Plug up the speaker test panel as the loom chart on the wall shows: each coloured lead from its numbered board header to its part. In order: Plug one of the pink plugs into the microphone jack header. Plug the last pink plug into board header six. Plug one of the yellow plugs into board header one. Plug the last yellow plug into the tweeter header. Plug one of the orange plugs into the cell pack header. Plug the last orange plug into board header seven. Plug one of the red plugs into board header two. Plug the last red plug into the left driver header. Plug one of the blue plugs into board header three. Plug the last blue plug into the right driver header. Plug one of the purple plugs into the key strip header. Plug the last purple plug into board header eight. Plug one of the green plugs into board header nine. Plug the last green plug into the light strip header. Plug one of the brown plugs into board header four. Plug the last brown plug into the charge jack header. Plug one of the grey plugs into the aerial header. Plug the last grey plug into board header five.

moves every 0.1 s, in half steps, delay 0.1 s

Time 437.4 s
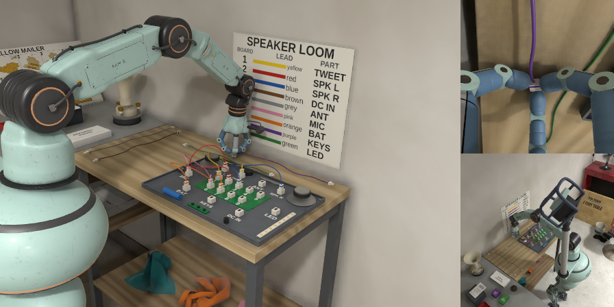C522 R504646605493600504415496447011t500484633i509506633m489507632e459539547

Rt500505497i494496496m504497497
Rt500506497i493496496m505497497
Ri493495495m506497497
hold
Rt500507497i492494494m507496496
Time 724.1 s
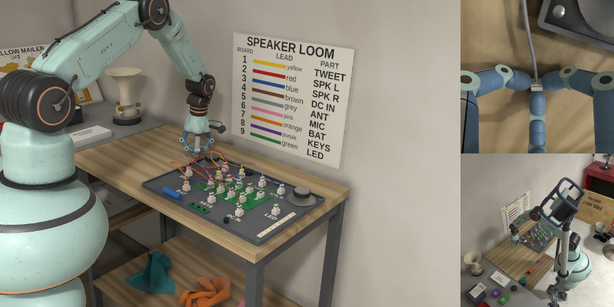C522 R472646605493600504418496444012t500484633i512507633m490506631e444522550

Rt500512493i485491489m509495493
Rt500511493i486491489m510494493
hold
Ri487490489
Rm509495494
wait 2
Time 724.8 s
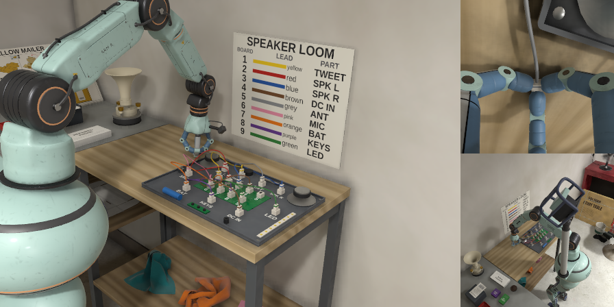C522 R472646605493600504418496444009t500487632i510507632m490506630e444523551

R500478500
R500450497499502498500
R502422490499514498500
R506408482499528498500i487489489m509495494
R510416475497546497500
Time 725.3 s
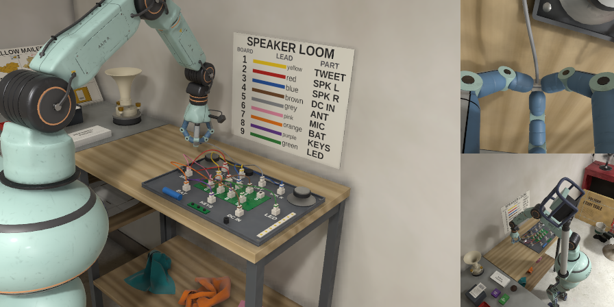C522 R473631603494600504412497453008t500487632i510507632m490506630e441511545

R512434471497560497500
R512446468496568498500
R514452464494570500500
R518458460493570498500
R523462456493570498500i488488489m509495494
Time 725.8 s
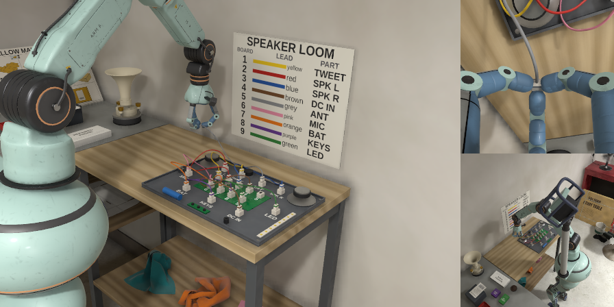C522 R477616594499600503401499514008t500487632i510507633m490506630e439500536

R525468452494570500500
R526472454494570500500
R527474452493570501500
R528476449494570502500
R529478451496568501500
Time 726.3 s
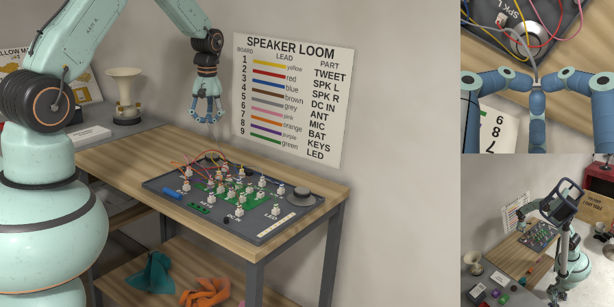C522 R484608580499600498431501573008t500486632i510506633m491505631e439494528

R530482450494570502500
R532484448494570502500
R530486450495568504500
R532488448497570505500
R535490449497570505500t500510493i488487489m508496495
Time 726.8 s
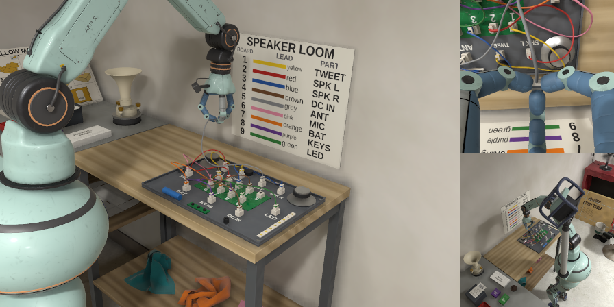C522 R493604566494600496492503600008t500486632i510506633m491505631e443492521

R535492449497568505500
R535496449497568505500
R538500449498570504500
R539502450498570504500
R539506450501570504500
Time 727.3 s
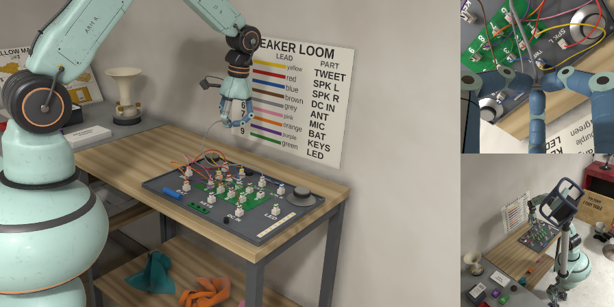C522 R502603552487599501554507584008t500486632i511506633m491505631e449493514

R539510450501570504500
R540514449501570504500
R542520445503566503500
R543538436503552503500
R543556434501536502500
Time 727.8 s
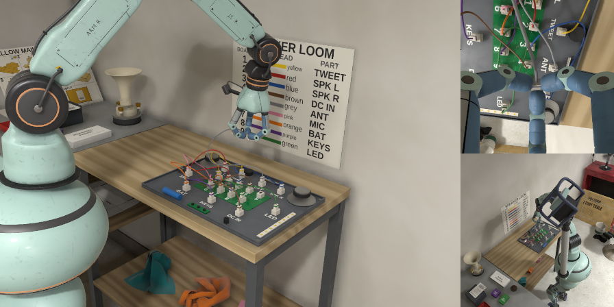C522 R514608538487599511592509537008t500486632i511506633m491505631e457496507

R534574447500518500500i488487488m507497496
R520586465
R507572483
R500550494
R499526498t500509493i490488489m504498497
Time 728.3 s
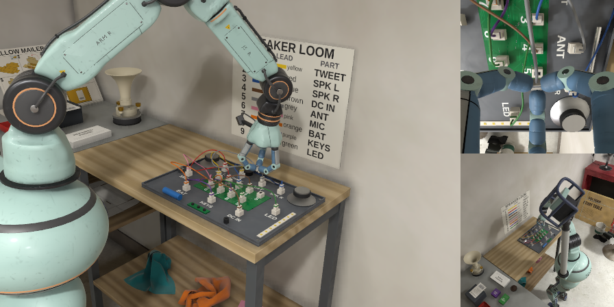C522 R519627529487598512595509530008t500486632i511506633m491505631e467505505

Rt500508495i492489492m502499499
hold
Rt500509494i490489491
hold
hold
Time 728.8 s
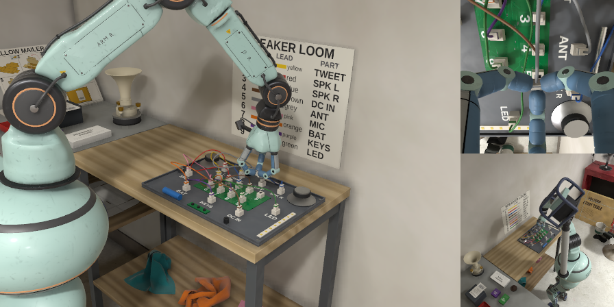C522 R519628529487599512595509530008t500486632i511506633m491505631e467506505

hold
hold
R498518501501500502500t500507495i492490492m501500499
R497536503t500506496i493492494m500501500
R497546503t500505496i494493494m499501500
R498544504t500505497i495493495m499501501
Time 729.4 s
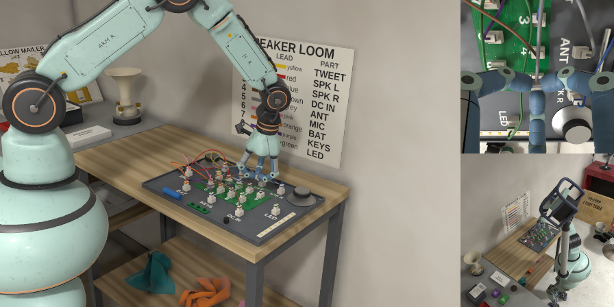C522 R518633530487598512595509530009t500486632i510506633m490506631e470509506

R498540504t500504497i495494495m499501501
R498532501t500504498i494496496m503498498
R502518499m502498498
R503506497
R505500496500500497500i495496497
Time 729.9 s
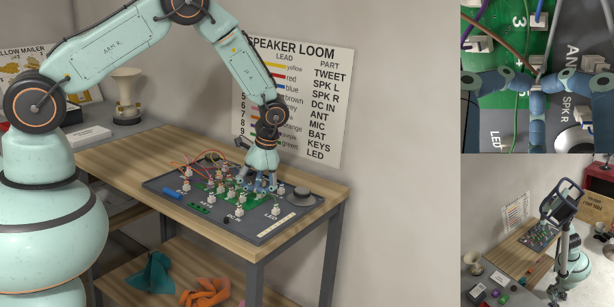C522 R518641530487598512595509530009t500486632i510507633m490506631e472514507

R506500495i495495496
R506498495497500497500i494495496m503499498
R506496495496500495500i493495495m502499499
R506496495496500495500t500505497
R505496493
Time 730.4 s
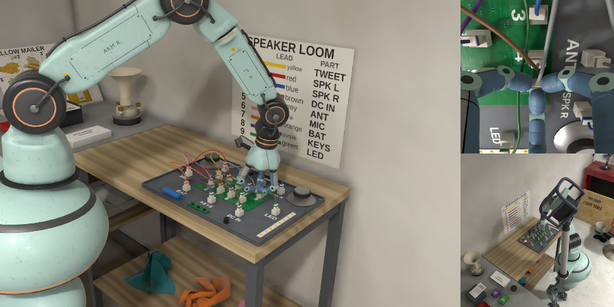C522 R519641529490599510595507530008t500485633i510508634m492504629e472513507

R506496495497500497500i493494495
R506496495496500495500
R506496495496500495500
R506498495496500495500
hold
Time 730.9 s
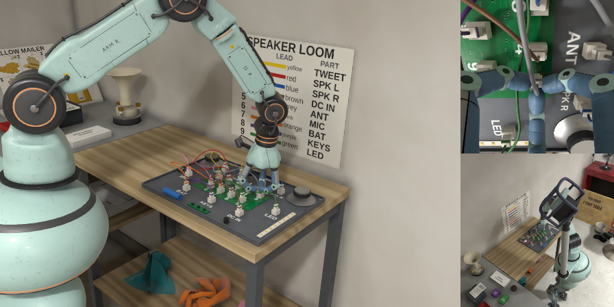C522 R520640528493599508595505530008t500485633i509509634m493504629e471512507

Rt500505497i495494495
R498500501t500504499i497495497m498501502
R495498504t500504498
R495494504
R497492503
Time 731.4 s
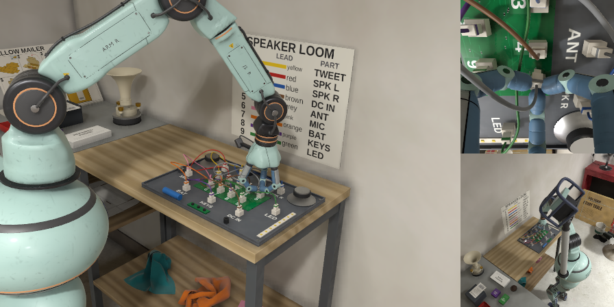C522 R520639528494600507595504529008t500486633i508509634m491505631e470511508

R502490499
R505490496
R506492495
R506496495
R508498493
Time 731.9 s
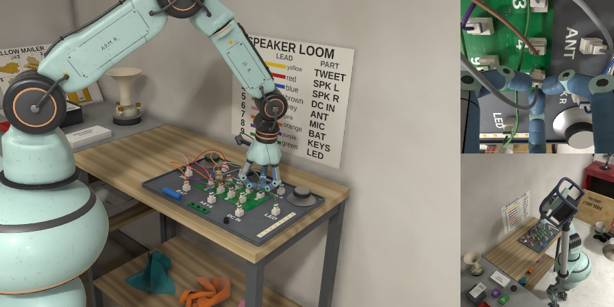C522 R521637527493600507595504529008t500486633i508509634m491505631e470510507

R508498493
hold
hold
hold
R500500500492494494500
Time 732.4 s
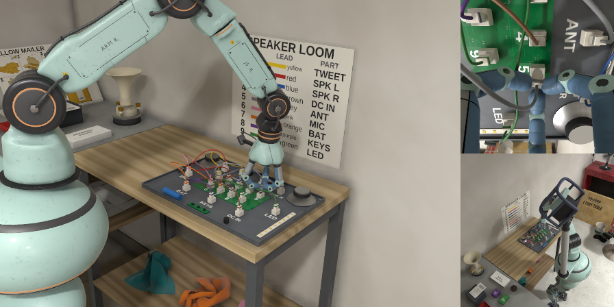C522 R522637526494600507595504530008t500486633i508509634m491505631e470510506

R501498502484488488500
R500496503480484483500
R501498502480484483500
R501498502483484483500
R501498502484486485500
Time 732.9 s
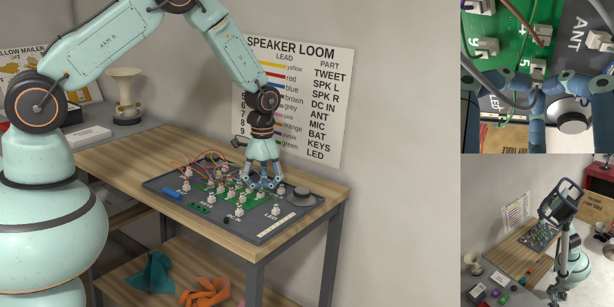C522 R523636526508599491590497543008t500486633i508509634m491505631e466508512

R500500500489492491500
hold
R500502500
hold
hold
hold
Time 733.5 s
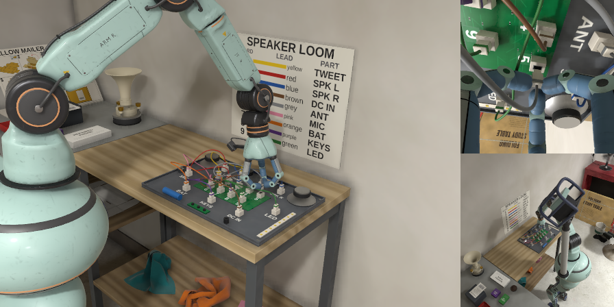C522 R523636526512598487589495546009t500486633i508509634m491505631e465507513

hold
R498502501
R497502503
R497502503
hold
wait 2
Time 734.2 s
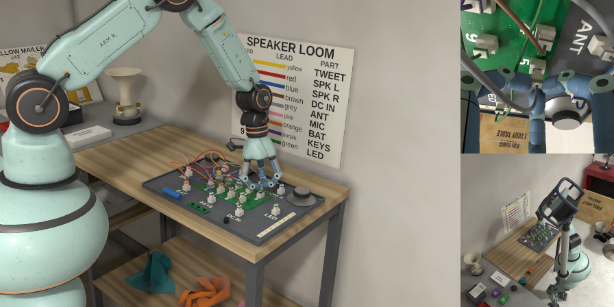C522 R523637526512598487589495546009t500486633i508509634m491505631e465508514

R500502500
hold
R502502499
R502502499
hold
hold
